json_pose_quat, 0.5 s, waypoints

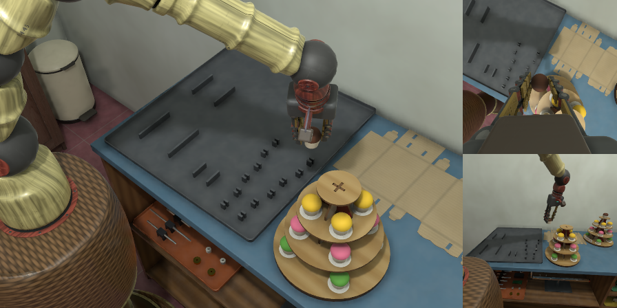R 520 -384 1073, 30 18 -94, 52 -85 0, 40. Base. Camera -144 -846 1899, 45 50 -74, 68 -73 -7
{"arm": {"position": [0.520, -0.384, 1.073], "rotation": [0.046, -0.947, -0.267, -0.171], "gripper": 0.040}, "base": [0.000, 0.000, 0.000]}

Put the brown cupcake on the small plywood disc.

{"arm": {"position": [0.465, -0.488, 1.102], "rotation": [0.033, -0.964, -0.202, -0.169]}}
